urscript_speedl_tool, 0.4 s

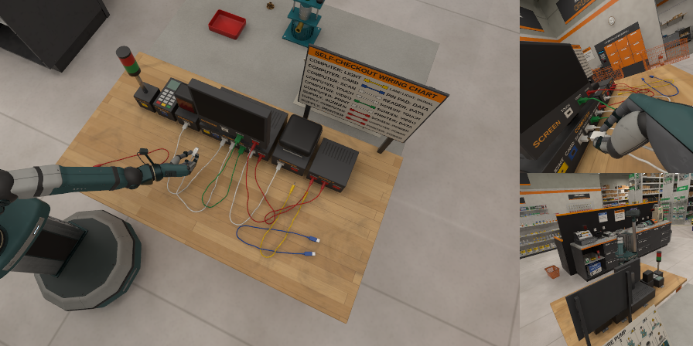R -255 1120 488, 42 42 80, 88 -1 -47, 4, tips 16 33 124, 16 59 126, 7 45 63. Base. Camera 2088, 0 94 35, 100 0 0

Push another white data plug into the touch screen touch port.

speedl(in_tool([0.120, 0.118, 0.071, 0.01, -0.13, -0.01]), a=5)
rq_move(254)
set_thumb([0.000, 0.011, -0.004])
set_index([0.001, -0.011, -0.003])
set_middle([0.000, 0.000, 0.000])
set_base([0.000, 0.000, 0.000])
